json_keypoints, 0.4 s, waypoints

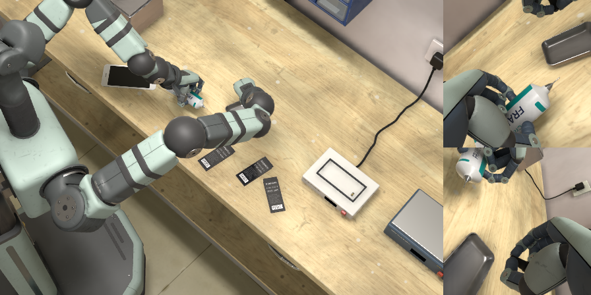R 608 -83 83, 20 7 -98, 14 98 10, 0, tips 15 30 90, 16 45 92, 5 38 52, -8 36 47. L 496 7 56, -3 -26 -97, -94 -31 11, 19, tips 13 -16 92, 14 -58 91, 5 -38 53, -8 -36 46. Camera -31 -900 1794, 26 38 -89, 85 -52 3
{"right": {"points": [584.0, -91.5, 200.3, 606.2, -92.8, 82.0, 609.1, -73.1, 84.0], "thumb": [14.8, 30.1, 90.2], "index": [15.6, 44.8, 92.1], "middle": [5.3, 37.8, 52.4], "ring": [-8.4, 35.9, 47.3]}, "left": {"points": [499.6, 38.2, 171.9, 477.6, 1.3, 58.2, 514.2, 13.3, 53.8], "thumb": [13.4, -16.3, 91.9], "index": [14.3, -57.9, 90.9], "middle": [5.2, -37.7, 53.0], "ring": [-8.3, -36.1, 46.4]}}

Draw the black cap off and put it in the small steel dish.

{"right": {"points": [583.1, -88.5, 190.2, 607.3, -91.2, 72.3, 610.0, -71.4, 74.1], "thumb": [16.3, 39.4, 85.4], "index": [18.0, 35.3, 86.0], "ring": [-8.3, 35.8, 47.4]}, "left": {"points": [498.7, 38.3, 168.4, 484.2, 4.7, 53.5, 506.4, 12.2, 51.0], "thumb": [13.5, -21.9, 89.4], "index": [16.1, -49.0, 87.7], "middle": [5.2, -37.7, 52.9], "ring": [-8.3, -35.6, 46.8]}}
